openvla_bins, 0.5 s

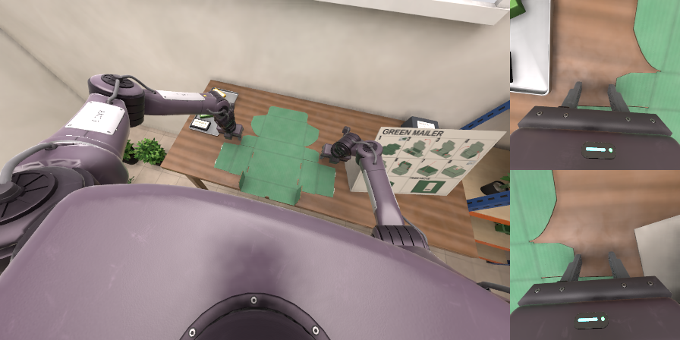R 352 -57 819, 7 17 98, 97 24 -11, 50. L -106 -170 870, 7 17 98, 96 24 -11, 49. Base. Camera 1557, 0 -41 -91

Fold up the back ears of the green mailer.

118 118 114 128 128 128 117 139 124 112 128 128 128 115 128 128 128
